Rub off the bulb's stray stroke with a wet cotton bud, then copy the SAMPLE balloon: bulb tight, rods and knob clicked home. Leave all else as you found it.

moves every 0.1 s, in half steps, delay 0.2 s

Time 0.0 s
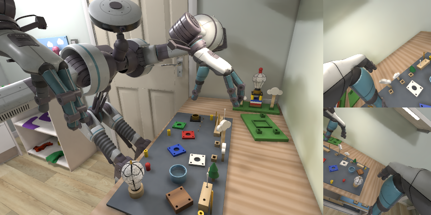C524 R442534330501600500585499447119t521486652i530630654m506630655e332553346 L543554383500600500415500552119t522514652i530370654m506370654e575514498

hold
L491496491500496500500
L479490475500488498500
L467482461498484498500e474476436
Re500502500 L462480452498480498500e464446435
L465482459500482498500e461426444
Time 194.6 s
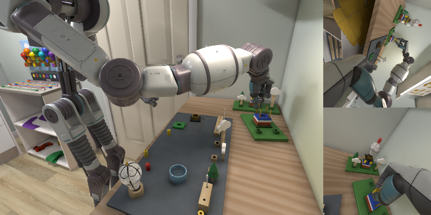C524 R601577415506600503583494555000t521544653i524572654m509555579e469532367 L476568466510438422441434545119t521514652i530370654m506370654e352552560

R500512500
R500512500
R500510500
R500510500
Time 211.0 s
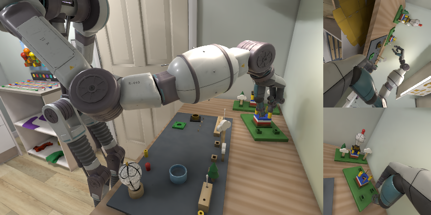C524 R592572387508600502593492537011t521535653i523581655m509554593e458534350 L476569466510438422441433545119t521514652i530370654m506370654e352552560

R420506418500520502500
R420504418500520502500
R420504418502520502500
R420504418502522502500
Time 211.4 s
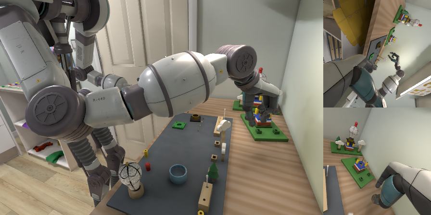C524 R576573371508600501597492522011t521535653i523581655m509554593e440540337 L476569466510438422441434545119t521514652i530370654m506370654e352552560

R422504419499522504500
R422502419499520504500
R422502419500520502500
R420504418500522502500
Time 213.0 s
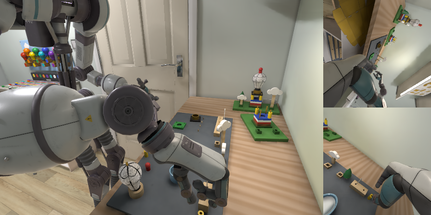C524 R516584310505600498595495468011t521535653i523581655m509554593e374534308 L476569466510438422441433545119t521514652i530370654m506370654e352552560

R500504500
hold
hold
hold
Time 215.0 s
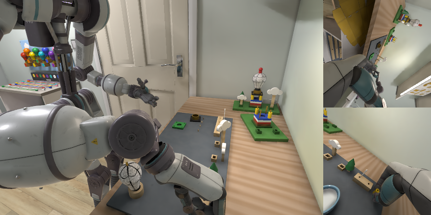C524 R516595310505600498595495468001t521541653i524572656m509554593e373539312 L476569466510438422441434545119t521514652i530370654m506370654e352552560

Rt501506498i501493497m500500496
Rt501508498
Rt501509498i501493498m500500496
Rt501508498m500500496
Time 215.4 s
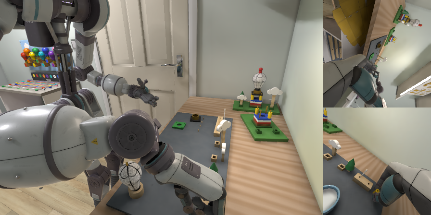C524 R516595310505600498595495468001t521541653i524570655m509554590e373539312 L476569466510438422441434545119t521514652i530370654m506370654e352552560

Rm500500496
Rm500500496
hold
R500496500m500500496
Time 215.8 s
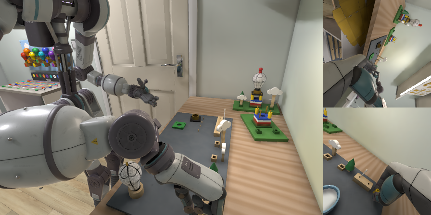C524 R516595310505600498595495468000t522542653i524571655m509554585e373539312 L476569466510438422441434545119t521514652i530370654m506370654e352552560

R500474502
R503450505500502500500m500500497
R516426518500504500500m500501498
R530420534500506500500
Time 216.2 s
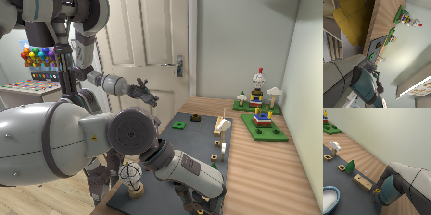C524 R516592310505600498595494468000t522542653i524571655m509554581e373538312 L476569466510438422441434545119t521514652i530370654m506370654e352552560

R544420548500510500500m500502498
R552434562500514500500
R563456573500516500500
R572476580500516500500
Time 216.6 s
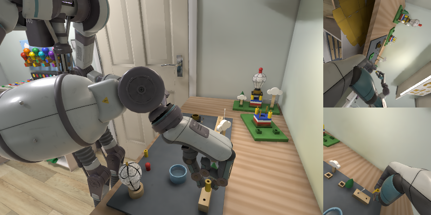C524 R523576318505600498592494462001t522542653i524571655m509556579e380538312 L476568466510438422441434546119t521514652i530370654m506370654e352553560

R575488585500516502500
R575490585500518502500
R575490587500518500500e600526566
R573492587498518500500e598520568
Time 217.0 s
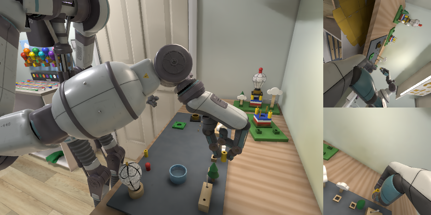C524 R537571334504600498587495452001t522542653i524571655m509556578e400547322 L476569466510438422441434546119t521514652i530370654m506370654e352553560

R573492587498518500500e595514572
R573494587500518500500e595512575
R573490585498518498500
R573492587498518500500
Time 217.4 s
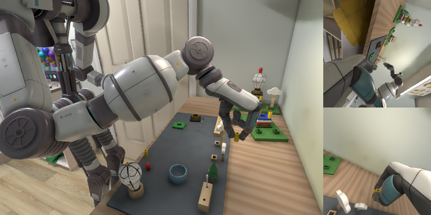C524 R553570352504600497580495440001t522542653i524571655m509556578e420551336 L476569466510438422441434546119t521514652i530370654m506370654e352552560

R573492587498516500500
R573490585500516500500
R573494585500518500500e584478580
R573492585500518498500e584470582
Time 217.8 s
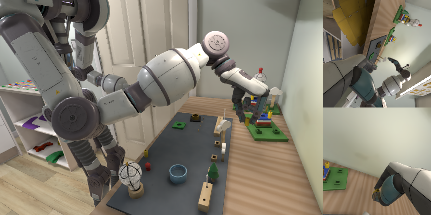C524 R568568370504600497572495431001t522542653i524571655m509556578e440552353 L476568466510438422441434546119t521514652i530370654m506370654e352553560

R573492587498518498500e579466585
R573490587498518498500e579460589
R573492587500518500500
R572492582500516500500
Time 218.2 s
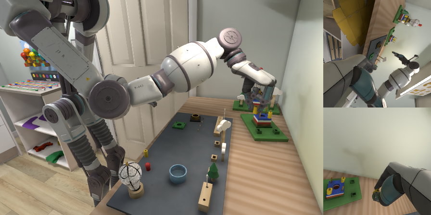C524 R583566388503600496562495422001t522542653i524571655m509556578e457546371 L476568466510438422441434546119t521514652i530370654m506370654e352553560

R561504571500514498500e560442561
R545518553498510498500e549444527
R523530525e529462498
R509532507502502498500e512482485
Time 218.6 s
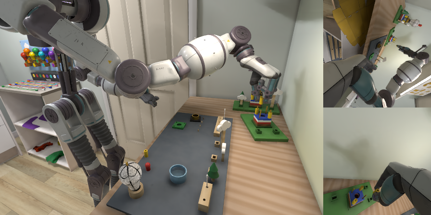C524 R597566404503600496553495415001t522542653i524571655m509556578e473535388 L476569466510438422441434546119t521514652i530370654m506370654e352553560

R500522498e502496484
R498510498502500500500
hold
hold
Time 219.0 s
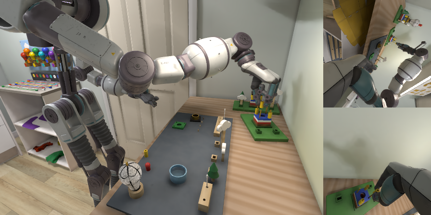C524 R599571406503600496551495414001t522542653i524571655m509556578e477529387 L476569466510438422441433545119t521514652i530370654m506370654e352552560

hold
hold
hold
R500502500
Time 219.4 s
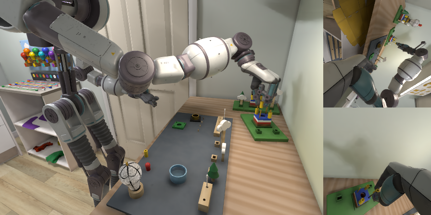C524 R599571406503600496552495414001t522542653i524571655m509556578e477529387 L476569466510438422441434545119t521514652i530370654m506370654e352552560

R500506502498500498500
R500510502
R500514502498500498500
R500512500
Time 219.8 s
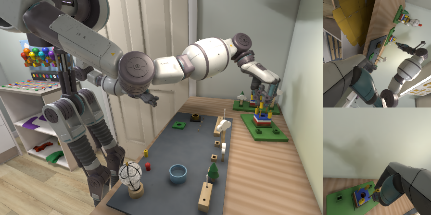C524 R599572406504600495552494415001t522542653i524571655m509556578e476529387 L476569466510438422441434545119t521514652i530370654m506370654e352552560

R500512500
R500512500
R500512500
R500512500
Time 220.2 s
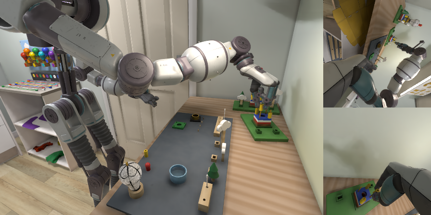C524 R599574406504600495551493415001t522542653i524571655m509556578e476530388 L476569466510438422441434545119t521514652i530370654m506370654e352552560

R500510500
R500512500
R500512500
R500512500
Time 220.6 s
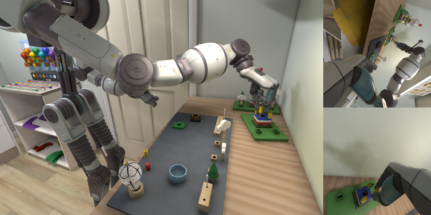C524 R599577406504600495551493415001t522542653i524571655m509556578e475531388 L476568466510438422441434545119t521514652i530370654m506370654e352552560

R500512500
R500512500
R500510500
R500510500
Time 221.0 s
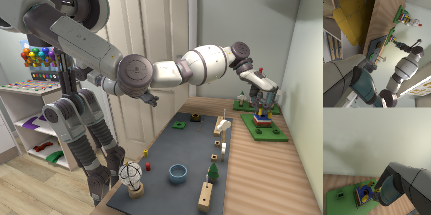C524 R599580406504600495552493415001t522542653i524571655m509556578e475532389 L476569466510438422441434545119t521514652i530370654m506370654e352552560

R500512500e503496492
R500512500e504492488
R500512500e504492486
R500508500e503494492
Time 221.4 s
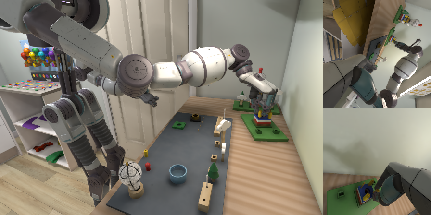C524 R599582406504600495551493415001t522542653i524571655m509556578e475532388 L476569466510438422441434545119t521514652i530370654m506370654e352552560

hold
hold
hold
hold
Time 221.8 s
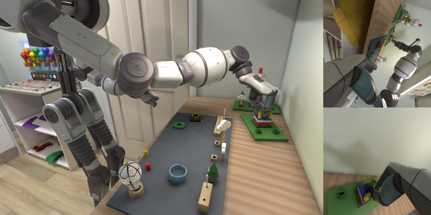C524 R599583406504600495551493415001t522542653i524571655m509556578e476530387 L476568466510438422441434545119t521514652i530370654m506370654e352552560

Rt500503499i500496499
Rt500501500i500499500
Rt500499500i500501500
hold
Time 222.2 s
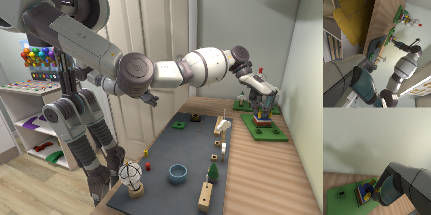C524 R599583406504600495551493415001t521542653i524571655m509556578e476530387 L476569466510438422441434545119t521514652i530370654m506370654e352552560

Rt500499500i500501500
Rt500499500i500501500
Rt500495500i499505500m500500501
Rt500493500i499509499m500500502
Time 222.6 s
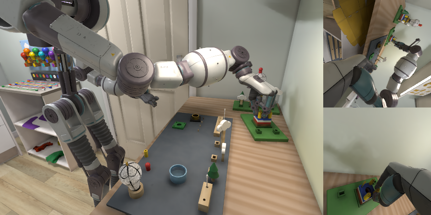C524 R599583406504600495551493415003t521540653i524572656m509556578e476530387 L476569466510438422441434545119t521514652i530370654m506370654e352552560

Ri499507499m500499505
Rt500498500m500498510
Rt500501500i500501500m500499506
Rm500498506
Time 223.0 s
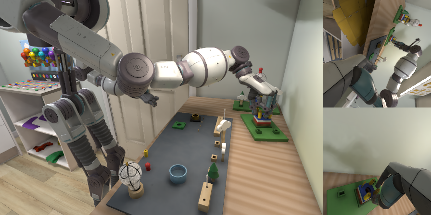C524 R599583406504600495551493415013t521534653i523580655m509556582e476530387 L476569466510438422441434545119t521514652i530370654m506370654e352552560

Rm499499504
Rm499499504
hold
Rm500501502
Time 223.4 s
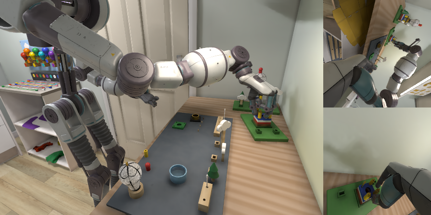C524 R599583406504600495551493415011t521535653i523581655m509553590e476530387 L476569466510438422441434545119t521514652i530370654m506370654e352552560

hold
hold
R500488500
R498466500
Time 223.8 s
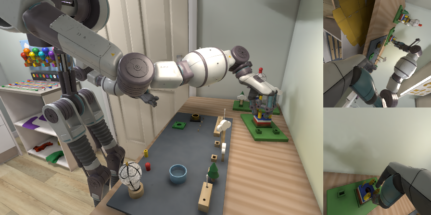C524 R599583406504600495551493415011t521535653i523581655m508554592e476530387 L476569466510438422441434545119t521514652i530370654m506370654e352552560

R483452494
R456456486
R426472478
R407482471500498502500e442546423
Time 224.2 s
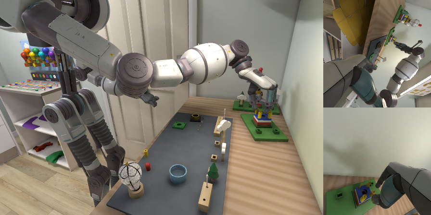C524 R597576405505600495551493415011t521535653i523581655m508554592e475530384 L476568466510438422441434546119t521514652i530370654m506370654e352552560

R397486468e436544421
R395488468502498502500e433540426
R397488468502498502500
R397488468
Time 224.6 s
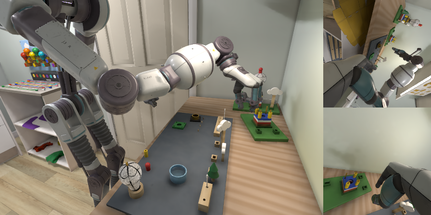C524 R578572400505600495552493415011t521535653i523581655m508554592e464539370 L476569466510438422441433545119t521514652i530370654m506370654e352552560

R395492468499498504500
R395492468e431522440
R395496468e429518440
R395502470501498504500e425518443
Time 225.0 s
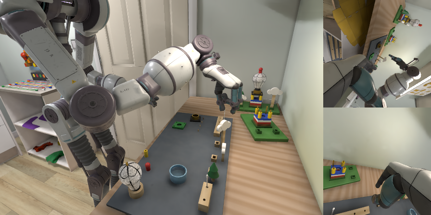C524 R557569393505600495554493416011t521535653i523581655m508554592e449547357 L476569466510438422441434545119t521514652i530370654m506370654e352552560

R395512470e420520447
R395516468e416516448
R397520468500498502500e414514450
R397522470e410508451
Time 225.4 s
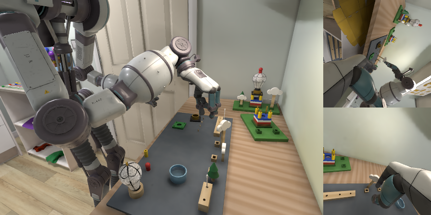C524 R535570387505600496555494417011t521535653i523581655m508554592e433551345 L476569466510438422441433545119t521514652i530370654m506370654e352552560

R395524470e408504451
R397518470500498502500e408496451
R397522470e406492453
R397520468e404486453
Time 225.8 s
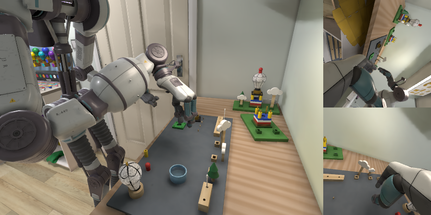C524 R514574381505600495556493417011t521535653i523581655m508554592e414553334 L476568466510438422441434545119t521514652i530370654m506370654e352552560

R397520468501498504500e402480452
R397522470e402472452
R411526474e411470458
R430532478e428472468
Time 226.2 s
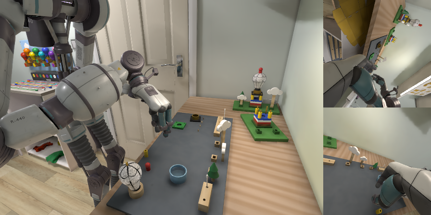C524 R492578374504600496557494418011t521535653i523581655m508554592e394550324 L476569466510438422441433545119t521514652i530370654m506370654e352552560

R456538486e450484481
R481536493
R494530499
R502512500
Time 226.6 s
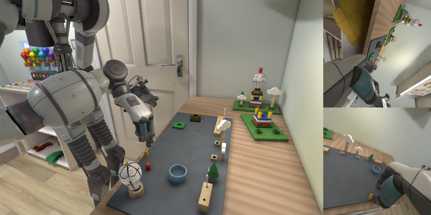C524 R479585370503600496557495418011t521535653i523581655m508554592e378544317 L476569466510438422441433545119t521514652i530370654m506370654e352552560

hold
hold
hold
hold
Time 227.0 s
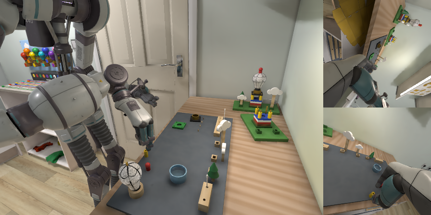C524 R479588370503600496557495418011t521535653i523581655m508554592e377545317 L476568466510438422441434545119t521514652i530370654m506370654e352552560

R500520500498498500500
R500538500
R498542500
R500530500500500498500
